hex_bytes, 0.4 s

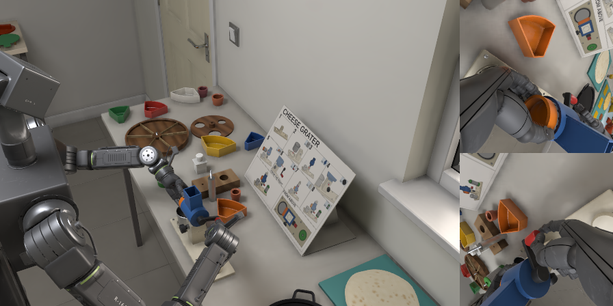R -75 1008 1059, -44 1 90, 31 94 14, 0, tips 27 66 80, 22 99 99, 5 33 54, -8 32 49, -18 32 46. L -146 1019 1156, 45 -2 -90, -45 -87 -20, 46, tips 10 -7 104, 18 -64 105, 4 -68 105, -11 -65 103, -23 -64 92. Base. Camera 1151, -1 59 81, 100 2 0

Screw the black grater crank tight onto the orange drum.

7F4800808800800800FFF8008008008237A882E8008008008008008008008008008008008008008008009EB81280C8048057E280A8008008008078107F8800800800800800800
